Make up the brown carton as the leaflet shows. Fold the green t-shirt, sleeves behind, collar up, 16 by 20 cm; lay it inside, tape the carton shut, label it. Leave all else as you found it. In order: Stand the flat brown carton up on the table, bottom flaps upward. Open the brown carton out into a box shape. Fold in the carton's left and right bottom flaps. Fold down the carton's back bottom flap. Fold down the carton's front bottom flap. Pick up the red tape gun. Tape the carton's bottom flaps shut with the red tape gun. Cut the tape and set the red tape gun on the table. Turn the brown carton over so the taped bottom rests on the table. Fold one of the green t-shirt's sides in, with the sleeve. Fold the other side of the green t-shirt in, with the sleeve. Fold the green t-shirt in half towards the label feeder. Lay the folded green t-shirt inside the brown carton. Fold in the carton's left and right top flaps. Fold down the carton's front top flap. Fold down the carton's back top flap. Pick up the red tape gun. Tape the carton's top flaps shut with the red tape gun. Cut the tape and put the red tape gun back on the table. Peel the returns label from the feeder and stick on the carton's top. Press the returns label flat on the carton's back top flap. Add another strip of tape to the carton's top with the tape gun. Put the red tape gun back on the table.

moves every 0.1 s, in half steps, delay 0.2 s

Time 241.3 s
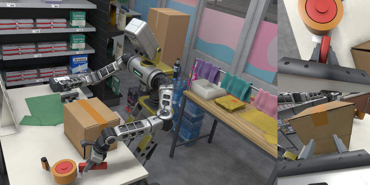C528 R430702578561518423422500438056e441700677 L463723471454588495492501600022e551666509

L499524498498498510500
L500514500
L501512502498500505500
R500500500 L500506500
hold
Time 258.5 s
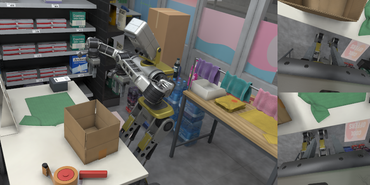C528 R443674633500600500443500582046e431642700 L492671572500600500440500580046e534634516

B500500479
R499500503 B500500470
B500500461
B500500454
L498500501 B500500447
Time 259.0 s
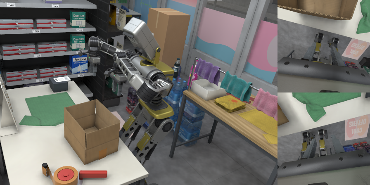C528 R443674642500600500451500587046e438642710 L486671577500600500448500585046e523634517

B500500441
B500500435
R501500502 B500500431
B500500427
B500500423
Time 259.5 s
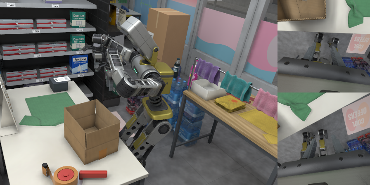C528 R447674665500600500473500596046e458642732 L474671591500600500469500595046e495634525

B500500421
B500500420
B500500420
B500500420
B500500422
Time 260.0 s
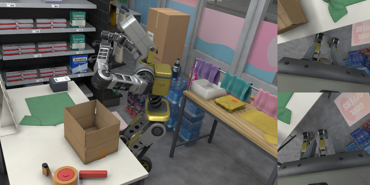C528 R460674691500600500503500600046e490642753 L463671613500600500499500600046e464634544

B500500425
B500500429
B500500434
B500500439
B500500445
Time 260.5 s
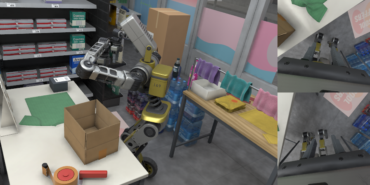C528 R479674712500600500531500595046e525642762 L460671636500600500527500596046e441634569

B500500452
B500500459
R499500498 B500500467
B500500476
R497500499 L499500498 B500500484
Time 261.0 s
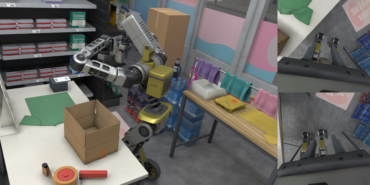C528 R493674721500600500547500588046e547642763 L461671650500600500544500590046e430634587

hold
B505500499
B515500501
B528500500
B540500499
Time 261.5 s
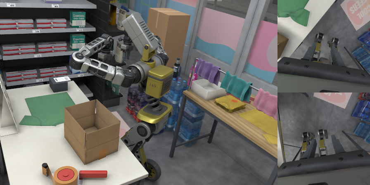C528 R493674724500600500550500587046e548642764 L459671653499600500546500589046e427634592

B550500499
B557500500
B561500500
B562500500
B561500500
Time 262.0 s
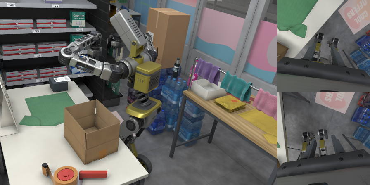C528 R469674739500600500550500587046e525642779 L436671669500600500546500589046e403634607

B557500500
B551500500
B542500500
B532500500
B520500500
